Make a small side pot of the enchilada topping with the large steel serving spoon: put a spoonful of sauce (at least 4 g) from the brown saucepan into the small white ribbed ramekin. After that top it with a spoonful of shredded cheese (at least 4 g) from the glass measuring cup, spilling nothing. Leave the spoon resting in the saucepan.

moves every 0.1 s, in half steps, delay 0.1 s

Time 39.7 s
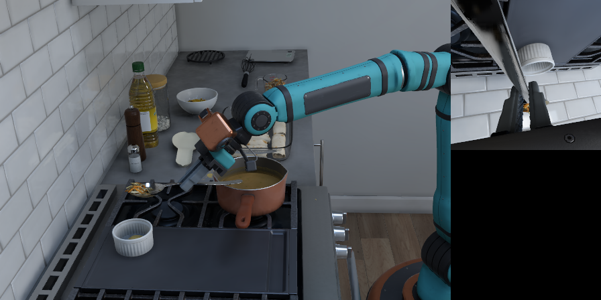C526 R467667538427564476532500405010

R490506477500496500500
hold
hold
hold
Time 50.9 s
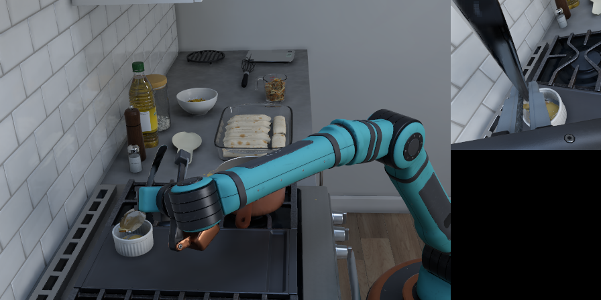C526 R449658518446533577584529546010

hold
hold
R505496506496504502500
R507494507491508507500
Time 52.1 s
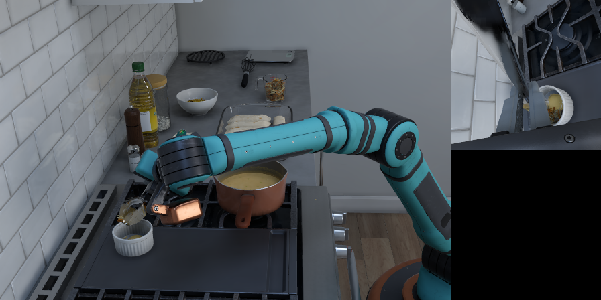C526 R453655527465562570581558489010

R511486533435554509500
R511486531434556505500
R511486529434556503500
R509488529434554499500
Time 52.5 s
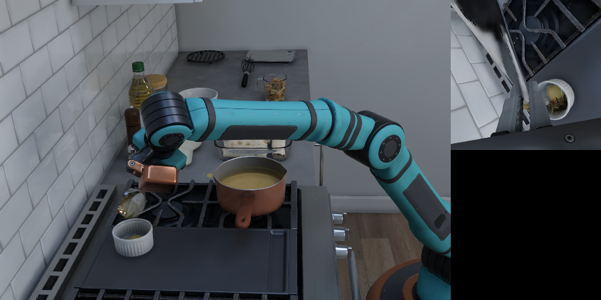C526 R454653531481584550568549445010

R509488529433552497500
R509486529433550495500
R507484527437546494500
R506484523445540494500
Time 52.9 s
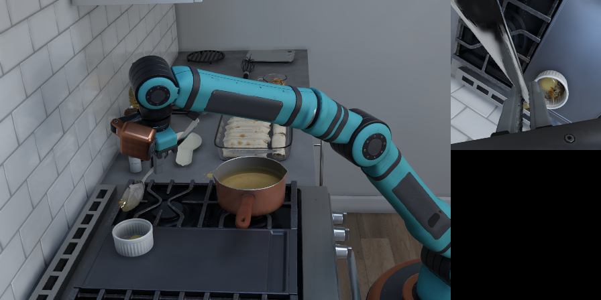C526 R455652536493598519548521414010

R504488518457530492500
R503492512471520495500
R503496508484510498500
R503496506492504499500
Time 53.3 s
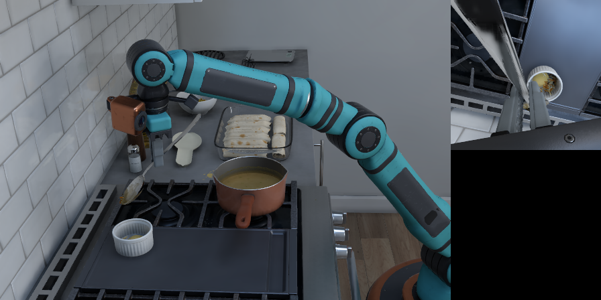C526 R455650538498600500535501406010

hold
R502496502
hold
hold
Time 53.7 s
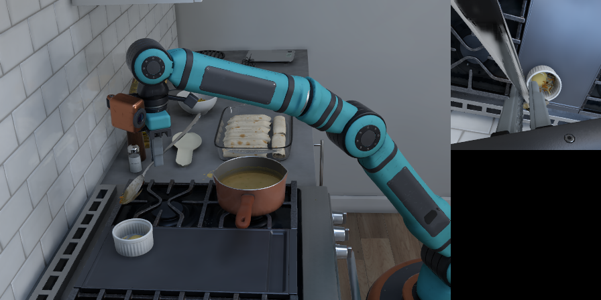C526 R455650538498600499535500406010

hold
hold
hold
hold
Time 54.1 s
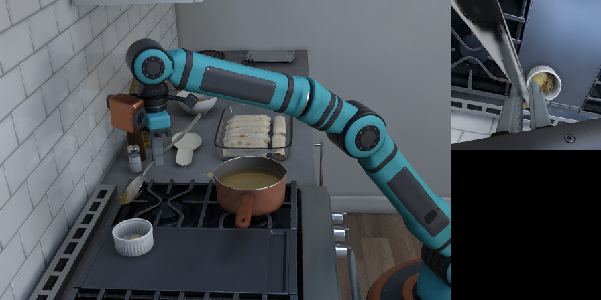C526 R455650538498600499535500406010

hold
hold
hold
hold
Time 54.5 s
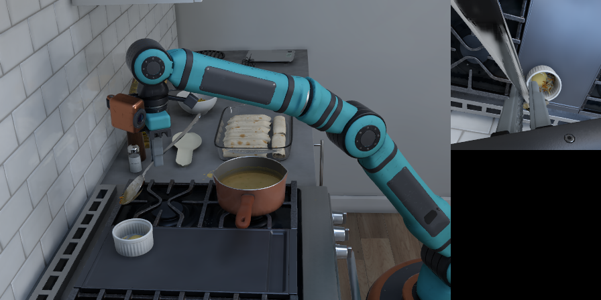C526 R455650538498600499535500406010

hold
hold
hold
hold
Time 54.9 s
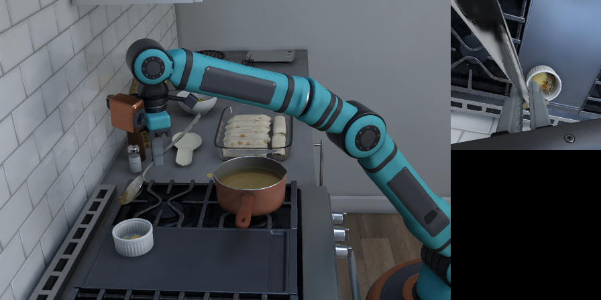C526 R455650538498600499535500406010

hold
hold
hold
hold
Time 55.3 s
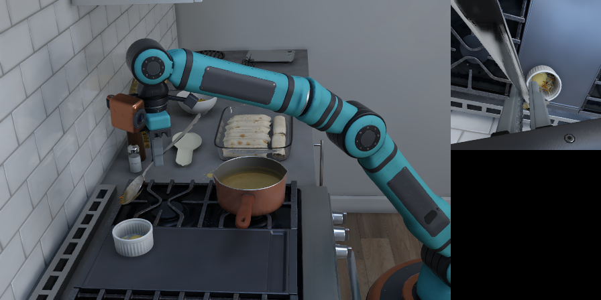C526 R455650538498600499535500406010

hold
hold
hold
hold
